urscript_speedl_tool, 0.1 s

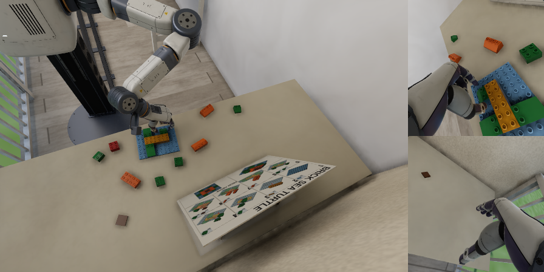R -504 494 204, 0 100 0, 28 0 -96, 96, tips 15 -12 123, 21 106 124, 4 106 125, -13 107 122, -28 104 102. L -89 696 391, 0 100 0, -96 0 -29, 26, tips 15 -18 124, 15 -75 126, 6 -44 64, -10 -42 57, -22 -41 52. Base. Camera 738, 10 88 46, 99 -11 0

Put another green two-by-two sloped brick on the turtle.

speedl(in_tool([0.000, 0.000, 0.000, 0.00, 0.00, 0.00]), a=5) # right
rq_move(0) # right
set_thumb([0.000, 0.000, 0.000]) # right
set_index([0.000, 0.000, 0.000]) # right
set_middle([0.000, 0.000, 0.000]) # right
set_ring([0.000, 0.000, 0.000]) # right
set_little([0.000, 0.000, 0.000]) # right
speedl(in_tool([-0.015, -0.132, -0.152, 0.00, 0.00, 0.05]), a=5) # left
rq_move(159) # left
set_thumb([0.000, 0.000, 0.000]) # left
set_index([0.000, 0.000, 0.000]) # left
set_middle([0.000, 0.000, 0.014]) # left
set_ring([-0.003, -0.003, 0.014]) # left
set_little([0.003, 0.005, 0.021]) # left
set_base([0.000, 0.000, 0.00])
